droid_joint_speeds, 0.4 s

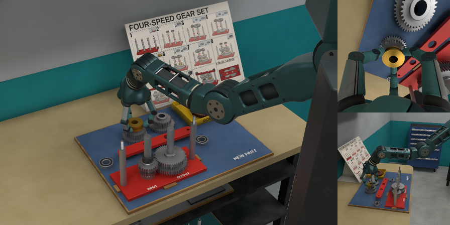R joints -51 43 53 -12 -58 -160, 467 446 68, 0 0 -100, -83 -56 0, 46, tips 0 -32 152, 27 15 151, -27 15 151. Torso joints 758. Base. Camera -778 336 989, 82 0 -58, 2 -100 2

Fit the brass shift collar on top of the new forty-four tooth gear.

[-0.05, -0.32, 1.08, 0.02, -0.76, -0.10, 0.79, 0.000, 0.000, 0.000, 0.000, 0.000, 0.000, 0.000, 0.000, 0.000, 0.000, 0.000, 0.000, 0.000]
